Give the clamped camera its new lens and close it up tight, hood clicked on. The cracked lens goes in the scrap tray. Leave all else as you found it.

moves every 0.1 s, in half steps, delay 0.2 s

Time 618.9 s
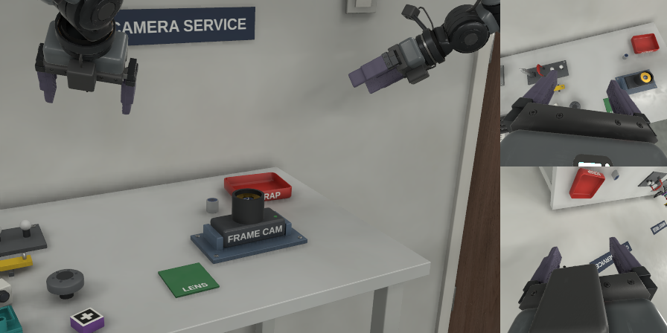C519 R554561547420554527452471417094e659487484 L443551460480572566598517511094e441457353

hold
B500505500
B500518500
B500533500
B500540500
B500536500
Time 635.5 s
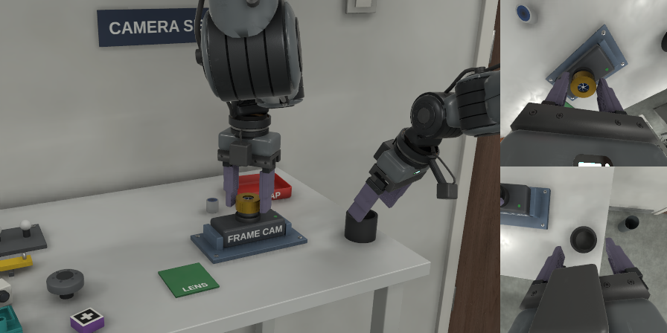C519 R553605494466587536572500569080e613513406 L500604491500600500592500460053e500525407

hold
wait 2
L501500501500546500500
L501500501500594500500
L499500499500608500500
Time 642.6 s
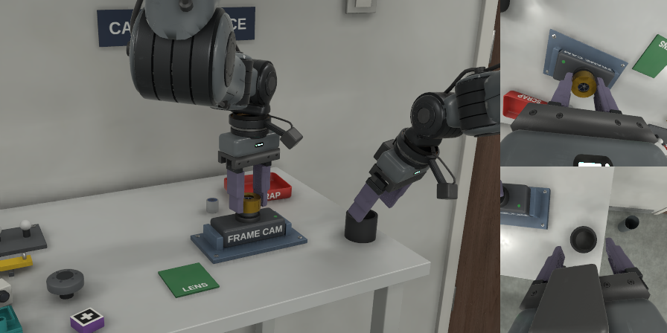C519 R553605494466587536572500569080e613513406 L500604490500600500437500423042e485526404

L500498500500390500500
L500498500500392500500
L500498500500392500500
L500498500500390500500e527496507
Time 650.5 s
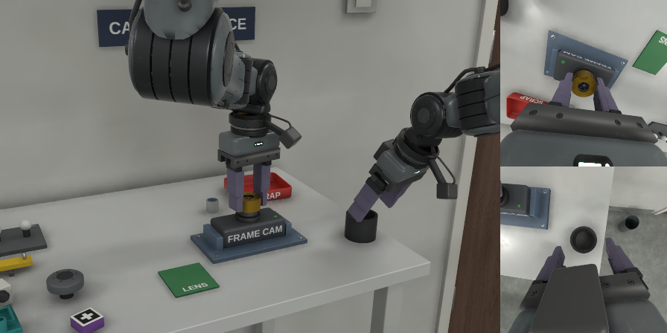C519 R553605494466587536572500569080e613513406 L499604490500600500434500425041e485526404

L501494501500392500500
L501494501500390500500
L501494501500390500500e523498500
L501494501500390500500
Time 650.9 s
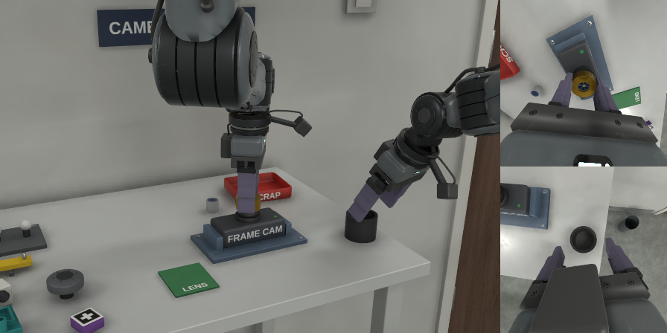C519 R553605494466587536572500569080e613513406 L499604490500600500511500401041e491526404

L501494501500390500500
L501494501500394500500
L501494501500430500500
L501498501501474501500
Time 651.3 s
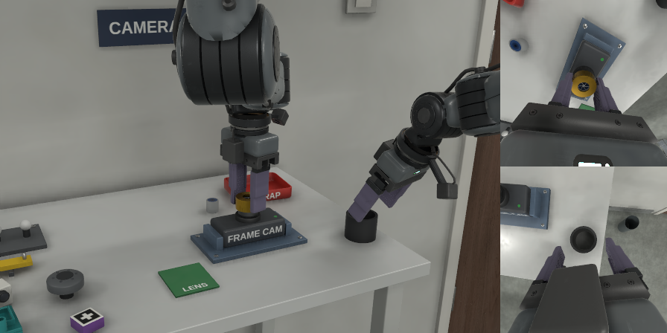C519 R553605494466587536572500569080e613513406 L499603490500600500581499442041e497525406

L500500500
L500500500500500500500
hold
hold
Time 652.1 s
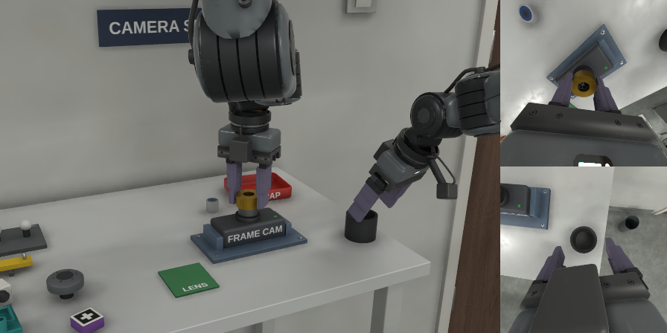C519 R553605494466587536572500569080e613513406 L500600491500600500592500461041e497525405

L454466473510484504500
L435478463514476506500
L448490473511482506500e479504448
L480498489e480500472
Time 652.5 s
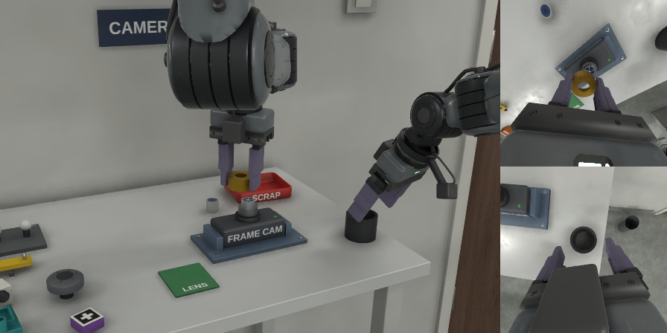C519 R553605494466587536572500569080e613513406 L492592486498600506595504470041e491527396

R500498503500500500465 L496500499501498501500e486500489
R490492501500498500500 L475494486507490501500
R475484497500494500500 L441488466514478503500
R451472493499490501500 L420486456518472504500
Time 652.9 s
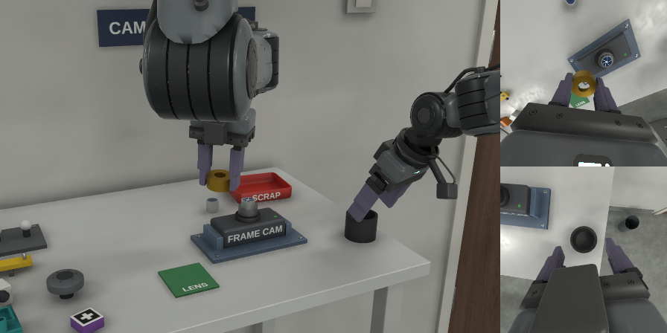C519 R553605494466587536572500569080e613513406 L487591484495599510597508476041e488527390

R429458494501484501500 L416484454520470506500
R415456494501480501500 L417482456523470506500e558484440
R408460492501480501500 L417482456523472503500e580478453
R402468492501480501500 L416484454523472503500e586474471
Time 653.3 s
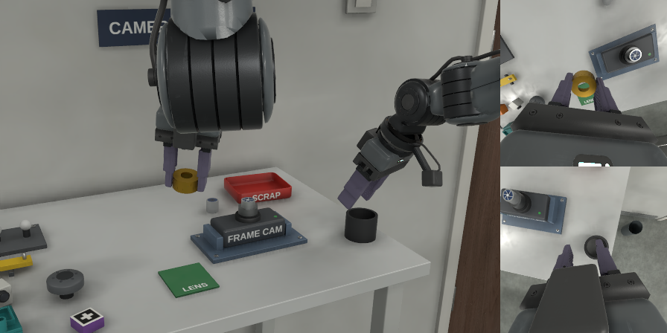C519 R540598492462586533565500576045e610515408 L470588474489597522599512499041e498524376

R400476492501478501500 L417484456523472503500e578476485
R401488491500476503500 L432488463518476502500e547484488
R402498492500478503500 L452490471513484502500e518490487
R419502492501482501500 L473494484507492501500e504494490
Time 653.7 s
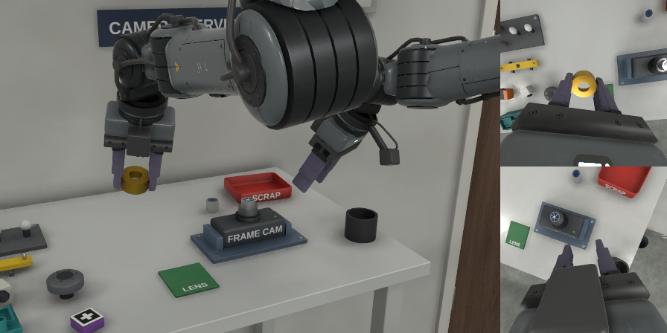C519 R522592491457586528554500584045e604518412 L454585465482592534597512519041e512520372

R443504494500488500500 L490498496e501498496
R472504497500494500500
L501500501500500500500
hold
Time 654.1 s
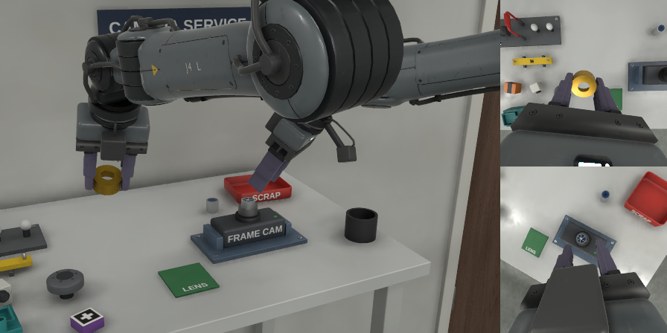C519 R503592489452585521541500591045e595522420 L447583461478590538595511528041e514519370

hold
R494512503500500500494
R486522506
R483528508 L500500500
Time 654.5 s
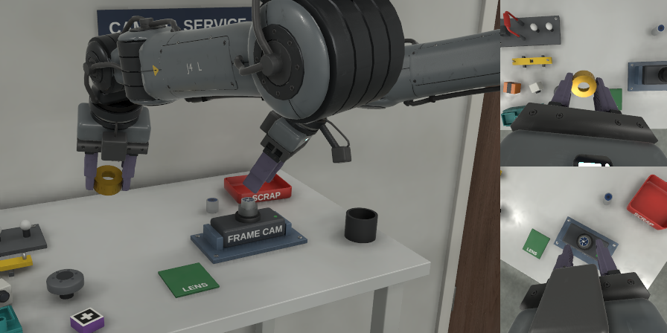C519 R503592489452585521541500591045e595522421 L447583461478590538595511528041e514519370

R483530508
R486528506
R487522504
R493512504
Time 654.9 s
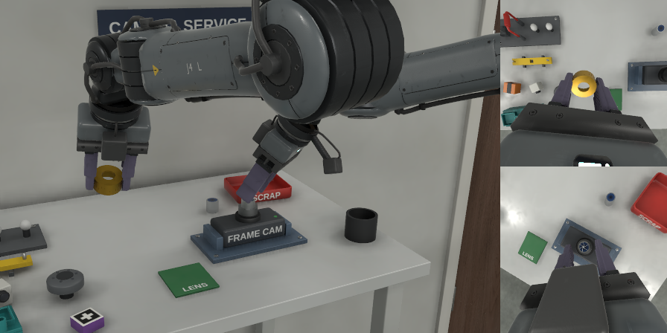C519 R499599491452585521541500591039e591523424 L447583461478590538595511528041e514519370

R499504501
hold
R501500499500498500474
R500500500
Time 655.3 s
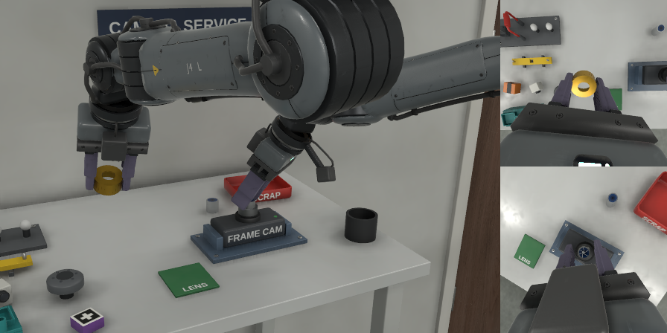C519 R498601491452585521541500591039e590523426 L447583461478590538595511528041e514519370

hold
hold
hold
hold
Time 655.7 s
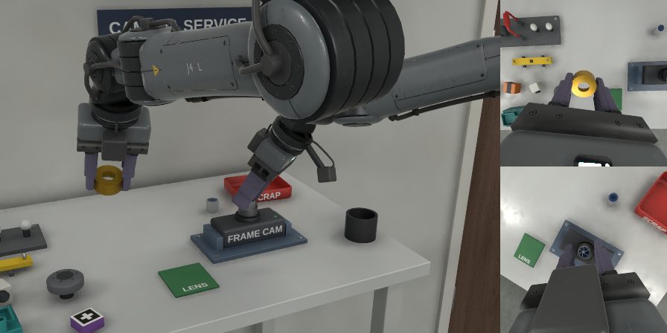C519 R498601491452585521540500592034e590523426 L447583461478590538595511528041e514519370

hold
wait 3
R500488500
R499474501
R500462508500502500500
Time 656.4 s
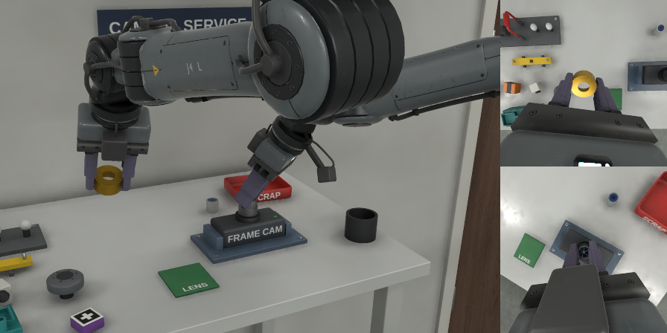C519 R498601491452585521540500592022e590523425 L447583461478590538595511528041e514519370

R501458521500506500500
R504474555500512500500
R506492589500518500500
R508500605500520500500
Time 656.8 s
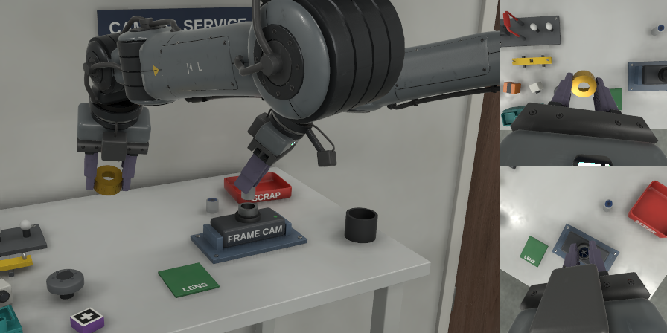C519 R498593495453585522543500590022e590523426 L447583461478590538595511528041e514519370

R509504606500522500500e478512566
R509506606500522500500
R512504609500522500500
R509504606500522500500
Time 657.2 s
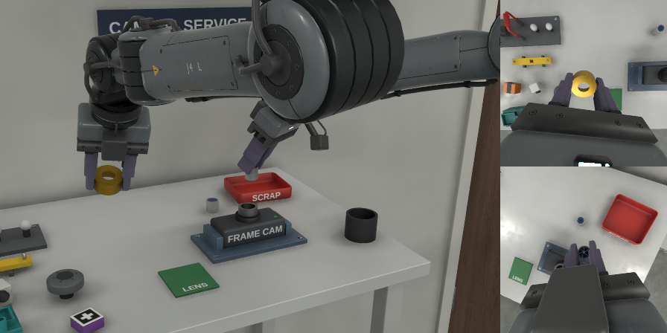C519 R500594517457585530557500582022e584526440 L447583461478590538595511528041e514519370

R508510602500520500500
R508532588500518500500
R507552569501514499500
R504554538501508499500
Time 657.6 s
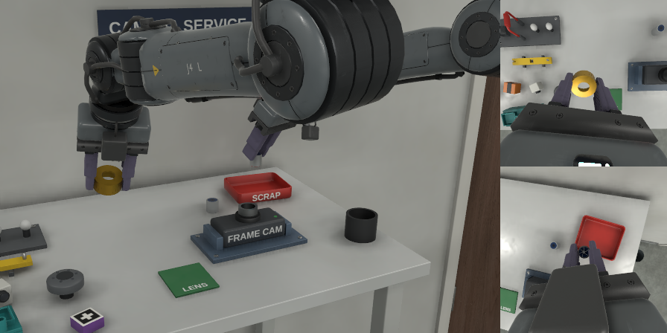C519 R502596541462585536569501573022e576524454 L447583461478590538595511528041e514519370

R503544511
R503526500
R501508499
hold
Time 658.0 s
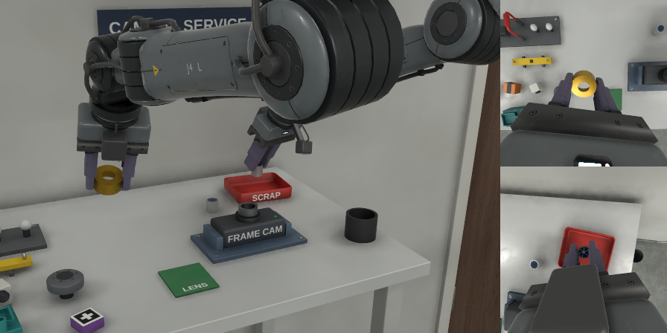C519 R503606548464585538572500569022e573523461 L447583461478590538595511528041e514519370

hold
R499514499
R499528499
R500530500
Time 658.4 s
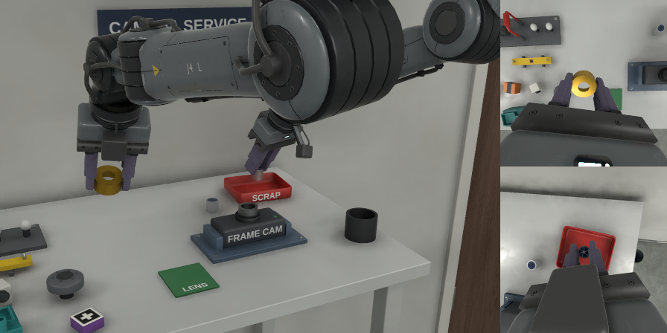C519 R503607548464585538572500569022e573523462 L447583461478590538595511528041e514519370

R500528500
R500518500
R500504500500500500516
hold
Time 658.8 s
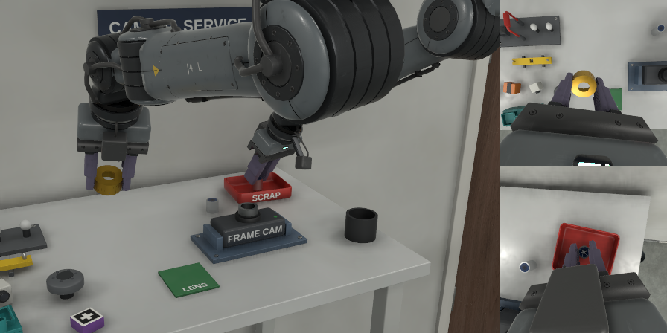C519 R503613548464585538572500569022e571522465 L447583461478590538595511528041e514519370

hold
hold
hold
hold
hold
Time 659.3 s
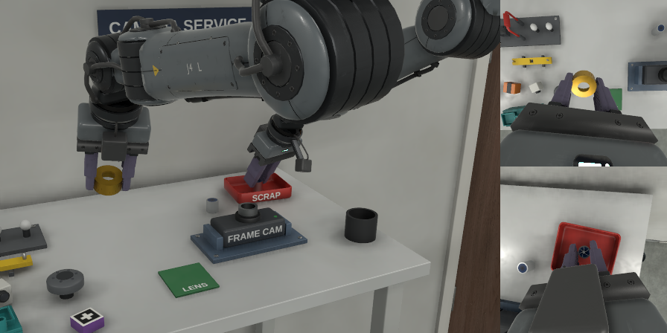C519 R503613548464585538572500569038e571522465 L447583461478590538595511528041e514519370

hold
R499484499
R497466497500500500508
R489450486500498500500
R479442470500492500500
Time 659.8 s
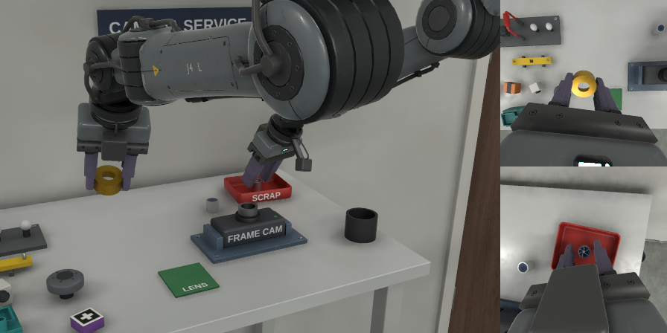C519 R502611547464585538572500569038e572522463 L447583461478590538595511528041e514519370

R462456447500486500500
R450478432500482500500e506504472
R443492425500480500500e509502483
R445504425500480500500e503502486
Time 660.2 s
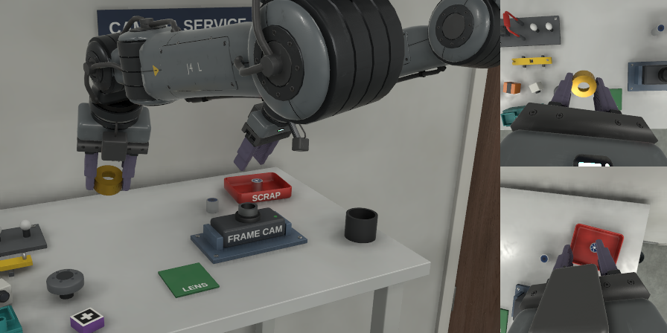C519 R496601539461585535567500574046e574524455 L447583461478590538595511528041e514519370

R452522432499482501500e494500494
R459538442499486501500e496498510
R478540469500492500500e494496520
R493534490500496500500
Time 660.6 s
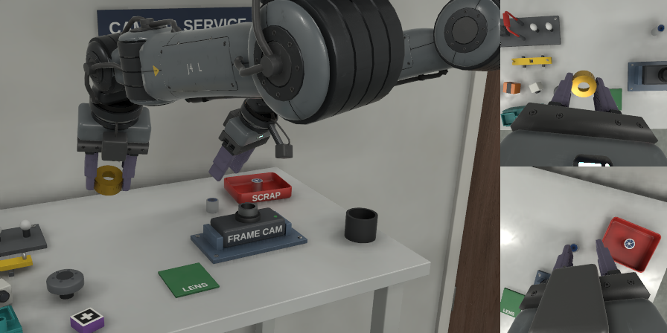C519 R485604523456585529556500583046e574524454 L447583461478590538595511528041e514519370

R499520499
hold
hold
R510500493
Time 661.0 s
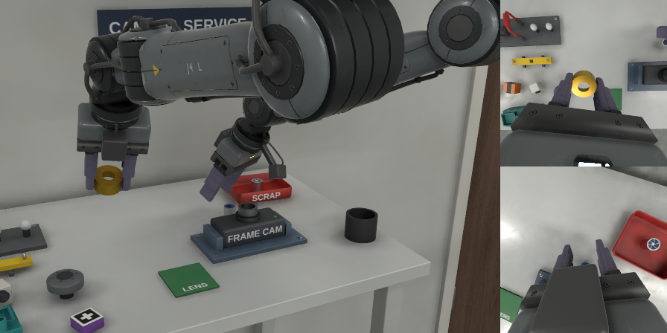C519 R483610520456585528554500584046e573523456 L447583461478590538595511528041e514519370

R521500482
R536502471499498499500
R544502465
R538500471
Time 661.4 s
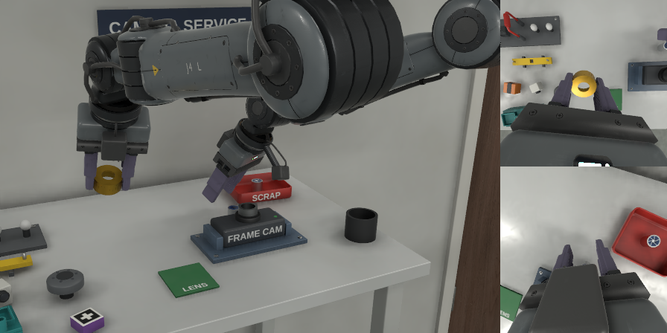C519 R486609518456585528553500585046e577525452 L447583461478590538595511528041e514519370

R526500478
R513500490
hold
hold
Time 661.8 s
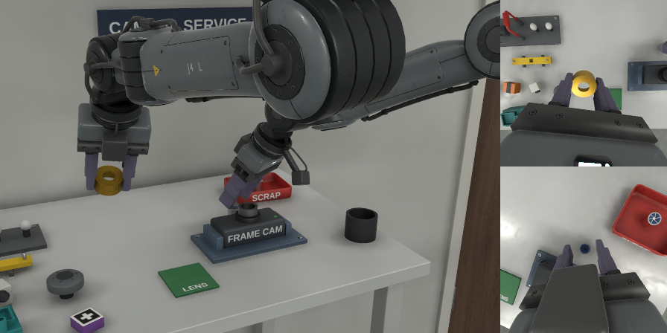C519 R493610512456586527553501585046e584526447 L447583461478590538595511528041e514519370

hold
R494508503
R491518506501498499500
R489520508
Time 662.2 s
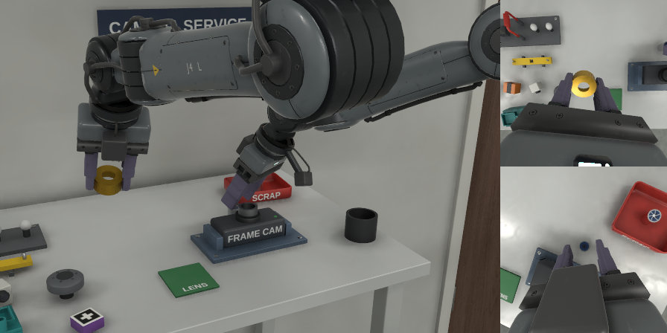C519 R493610512456586527553501585046e583526448 L447583461478590538595511528041e514519370

R490520507
R494512503
hold
R500500500
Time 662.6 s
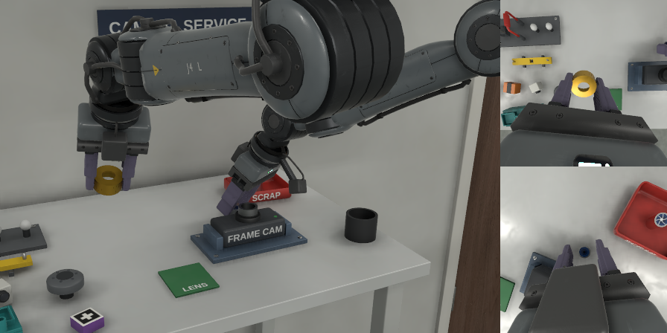C519 R491614513456586527552500585046e580525451 L447583461478590538595511528041e514519370

R500500500500500500468
hold
R500500500
hold
hold
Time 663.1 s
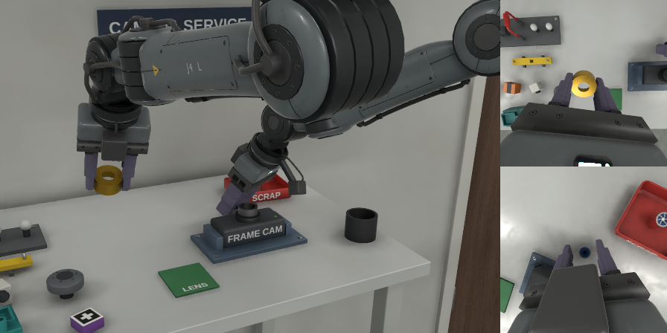C519 R491614513456586527552500585043e580525451 L447583461478590538595511528041e514519370

hold
hold
hold
R500484500
R500464500
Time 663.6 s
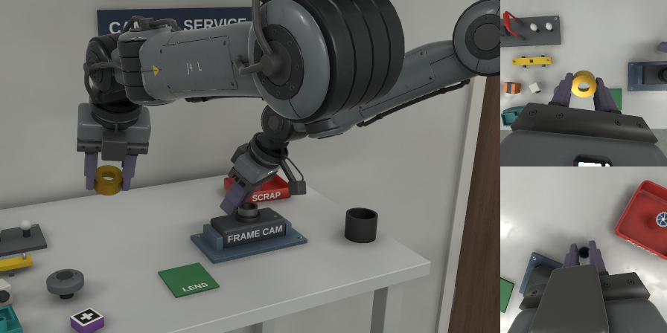C519 R491614513456586527552500585022e580525451 L447583461478590538595511528041e514519370

R501442499
R503426494
R506422477500496500500
R510428456500492500500
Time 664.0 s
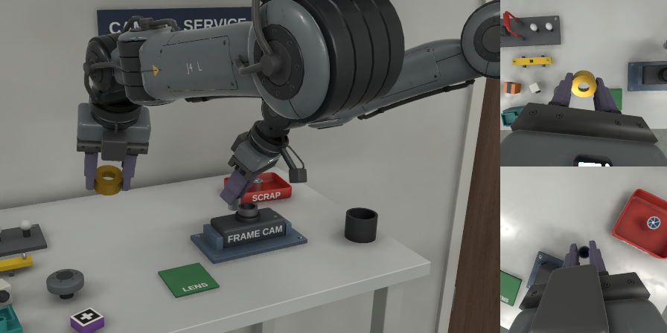C519 R491607513456586527552500585022e583526448 L447583461478590538595511528041e514519370

R519454434500488500500
R525482420500486500500
R522504425500486500500
R516514442499490501500
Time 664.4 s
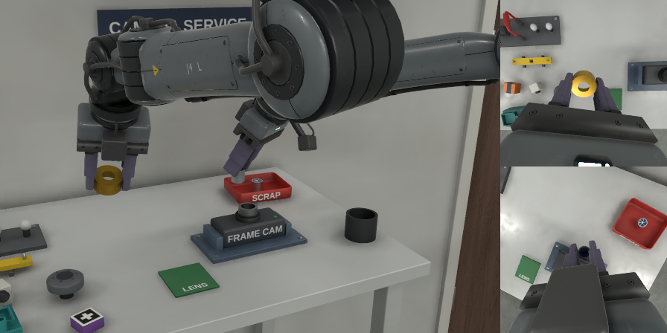C519 R495592502455586524546500589022e594526438 L447583461478590538595511528041e514519370

R510524468
R504528487500498500500
R500518497
hold
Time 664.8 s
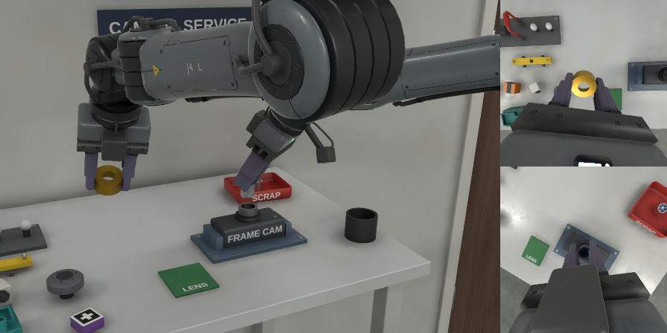C519 R498595491453586521541500591022e598525434 L447583461478590538595511528041e514519370

hold
R500502500
R500506500
R500510500
R500510500
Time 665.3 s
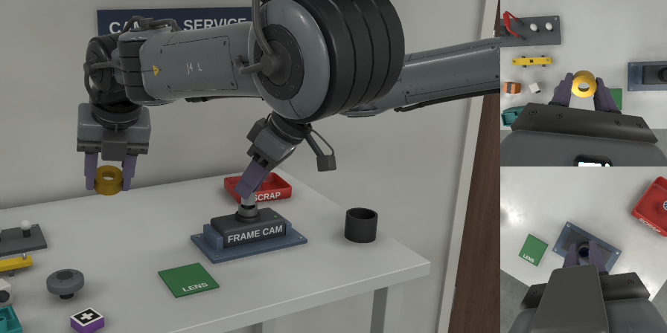C519 R498597491453586521540500591022e598525435 L447583461478590538595511528041e514519370

R500510500
R500510500
R500512500
R500510500
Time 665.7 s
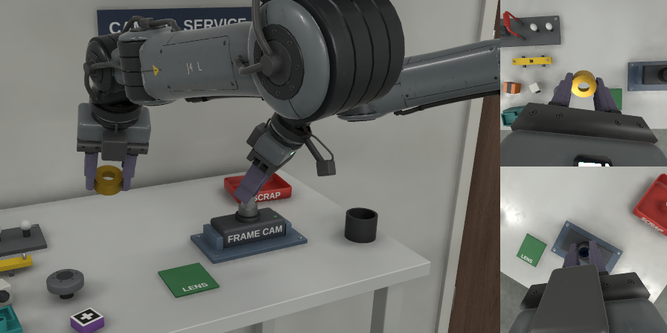C519 R498599491453586521540500591022e598525435 L447583461478590538595511528041e514519370

hold
R501502501
hold
hold
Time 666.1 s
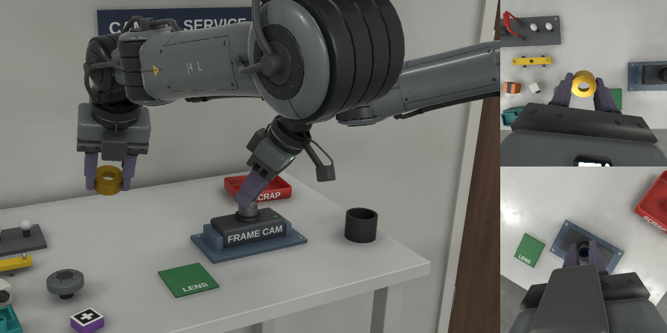C519 R498601491453586521540500591022e597526435 L447583461478590538595511528041e514519370

R500502500499500499518
hold
R500502500500500500500
hold
R500500500
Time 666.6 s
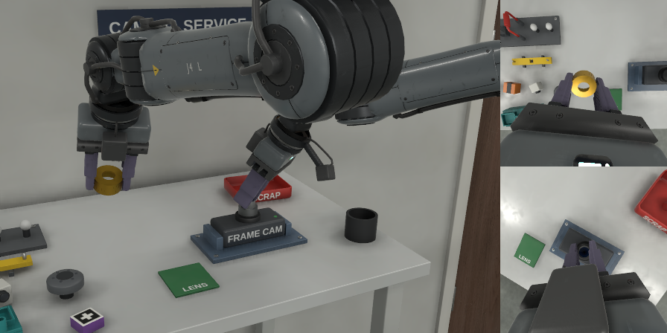C519 R498601491453586521540500591035e597526435 L447583461478590538595511528041e514519370

hold
R501496499
R510482496
R524468493500500500540
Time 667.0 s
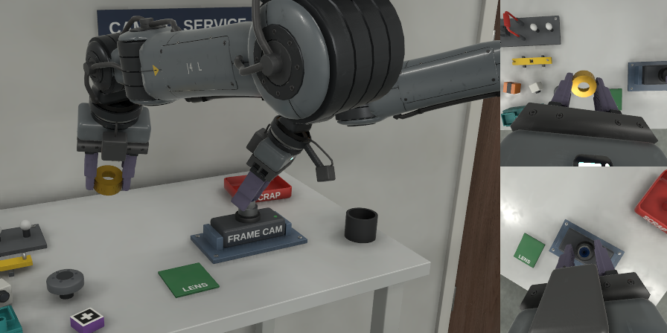C519 R498601491453586521540500591040e597526435 L447583461478590538595511528041e514519370

R550464493500506500500
R572468496500512500500
R591484501500518500500e560482455
R599498506499522499500e557478455 L504500501
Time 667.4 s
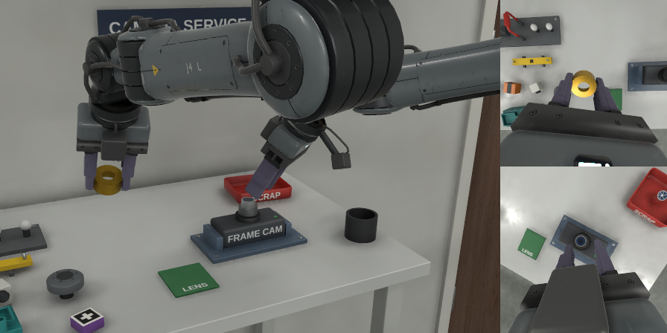C519 R508594490454586523545500590040e607524430 L447583461478590538595511528041e514519370

R603506508499524499500e555474459 L514502509497504500500
R603506511501522499500e554472464 L530506519492510500500
R603508511501522499500 L551510529486518500500
R600512511500522500500 L566512539482522498500e422520498
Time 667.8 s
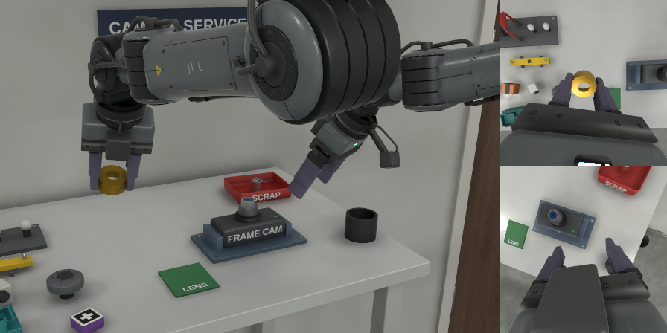C519 R531594492459586530559500581080e619518420 L450584463480591536596512524041e511520369

R592526508499522499500 L576514543479526498500
R576540506499518499500 L576514543479528498500
R545546503500510500500 L577514542479528496500
R517540503 L579514543479526496500
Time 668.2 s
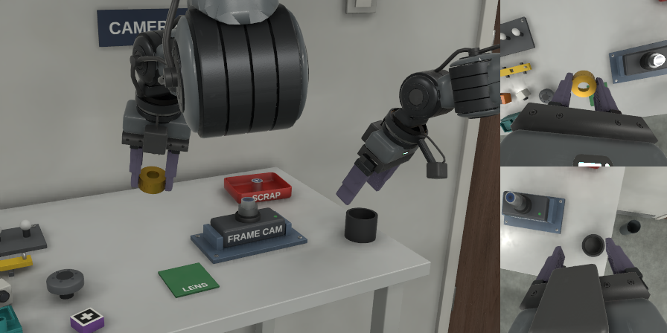C519 R550600493465587535571500571080e627513415 L466587472486596525599514503041e493524372

R501522501 L577512544479526496500
L577512544480528494500
L580512544483528491500
L577512542483528491500
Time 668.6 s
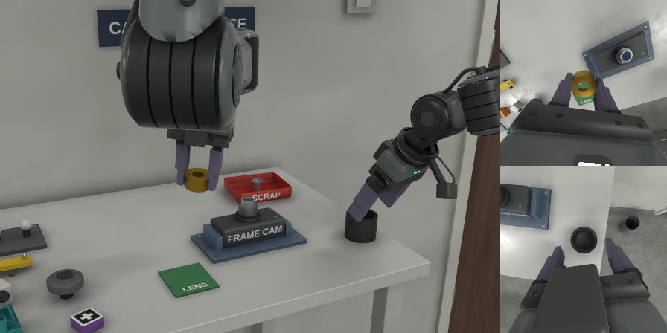C519 R553605494465587536572500570080e627514416 L483590482493599512598509481041e485527388

R500500500 L566514536484524493500
L552518530489520494500
L532526516494512497500
L514532506499504499500
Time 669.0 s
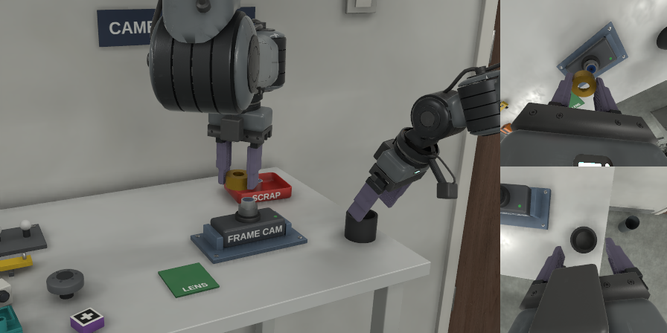C519 R553605494465587536572500570080e627514416 L498594490499600501593501462041e490526402

L503532500
L501528501
L499522501500500500500e501500501
L500514500
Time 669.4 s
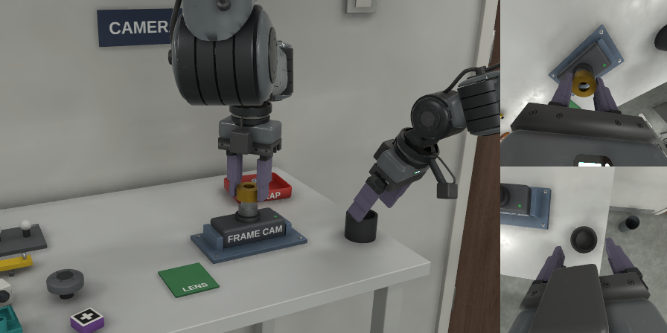C519 R553605494465587536572500570080e627514416 L500600490500600500592500461041e494526404

L499512499
L500510500
hold
hold
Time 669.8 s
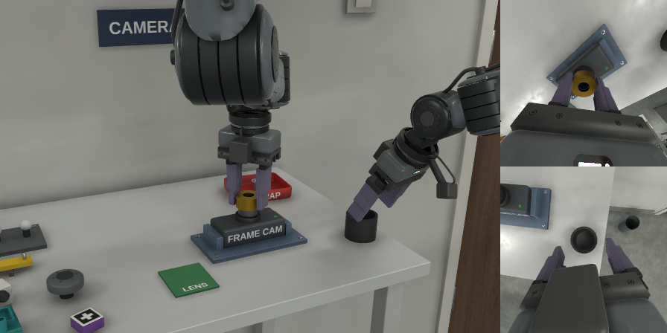C519 R553605494465587536572500570080e627514416 L499603490500600500592500461041e494526404

L501500501500546500500
L501500501500594500500
L501500501500608500500
L501500501500608500500
